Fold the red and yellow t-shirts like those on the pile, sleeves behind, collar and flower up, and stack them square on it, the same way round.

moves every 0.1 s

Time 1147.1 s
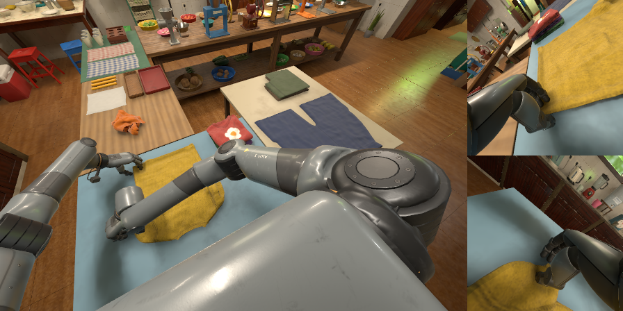C556 R400666274500600500411500454031t516523623i526570625m506570624r485571621e501587309 L379665342500600500430500429029t517476624i526430625m506431624r485430621e397579257

R501502502t501502500i500498500m500498500r500497500 Lt500497500i500501500m500501501r500503500
Rt501505500i500498500r500495500 L500505500t500496499i500502499r500505500
R501503502t502513497i499493498m500496499r500496499 Lt501488497i499507499m500502500r500504500
Rt500504500i500497500m500496500r500498499 L500505500t502476492i499513496m500505498
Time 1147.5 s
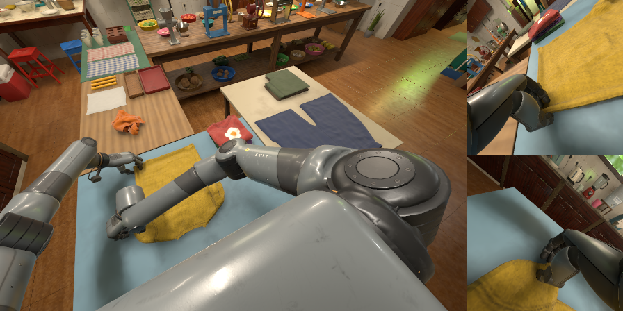C556 R401666275500600501411501454020t517530623i525565624m506567624r486565621e502587309 L380665343500600500430500429016t517467622i525435624m506434623r486436621e397579258

R501502501t501509498i500495499m500497499r500497500 L500504500t503470488i499517495m500507498
R501502501t502518494i499490497m500494498r500497500 L500504500i499514495m500507498r500502500
R501502501t504529488i499483494m500491497 Lt502485494i499511497r500503500
R501501501t503524490r500497500 L500502500t503486494i499512497m500504500r500503500
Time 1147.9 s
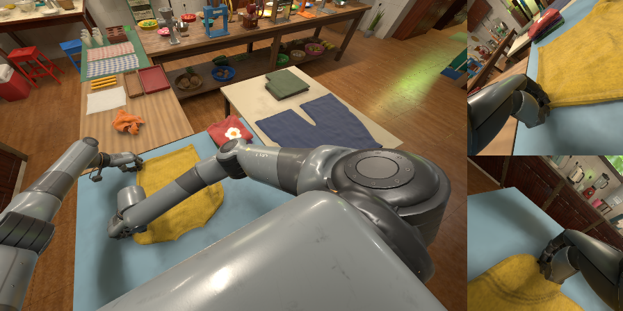C556 R401666275500600500411501454000t518544619i525558622m506560622r486562621e503588310 L381665343500600500430500429000t517454618i525441623m506440621r486439621e398579258

R501500501i499489496m500494498r500497500 Lt503485493i499513496m500504500r500503500
R501500501t503516492i499487495m500496499r500496500 L501503501t503484492i499515495m500506499r500503500
R501500502t503517492i499486495m500495499 Lt503482492r500504500
R501500502i499485495r500497500 L501503501t503482491i499515494m500505498
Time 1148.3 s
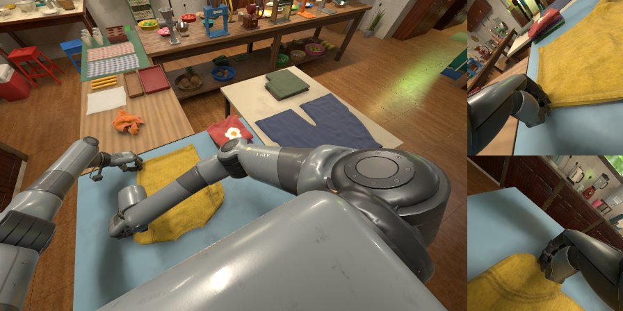C556 R402666275500600500411500454000t517545619i525558623m506557622r486558621e504588310 L381665344500600500430500429000t518455619i525441623m506442622r487443621e398579259

R501500501t503518492m500495499 Lt503481491i499516494m500506498r500503500
R501501501i499484494m500494498r500497500 L501503501
R502501501t503519491i499483494
Rm500493498r500498500 L501504501t503480490i499517493m500506498
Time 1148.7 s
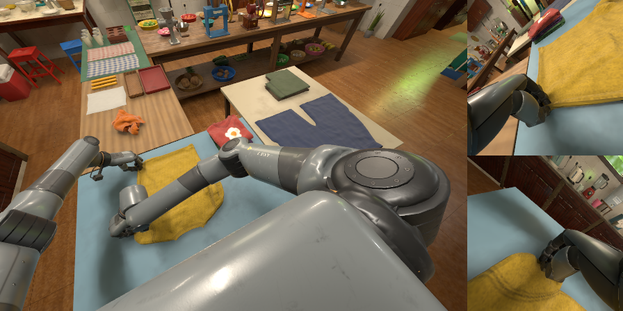C556 R403666275500600500411500454000t517545620i524558624m506557623r487555621e504588311 L381665344500600500430500429000t517455620i525442624m506443622r487445621e398579259

Rt504520490r500498500 Lr500501500
Ri499482493m500492498
Rt504521489m500492497r500498500 Lt503479490
Rt504522489
Ri499482492r500498500 Lm500506498
R500499501499500500500m500492497 L501503500i499518493
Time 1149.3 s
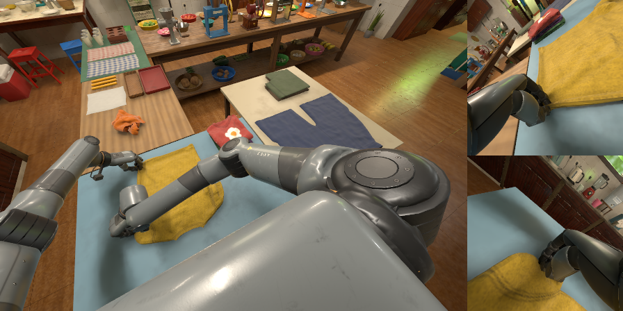C556 R403666275500600500411500454000t517545620i524557625m506556624r487552621e504588311 L381665344500600500430500429000t517455620i525442624m506443623r487446621e399579260

R501489502498500503500 L501498501499500503500r500501500
R503479503497500506500m500491496e513496516 L502494501497500506500t503479489m500507497e486493489
R507476504497500507500t504523489i498481492 L504490501496499507500t503478489i498519492
R510477505497500507500 L506489502496500507500r500501500
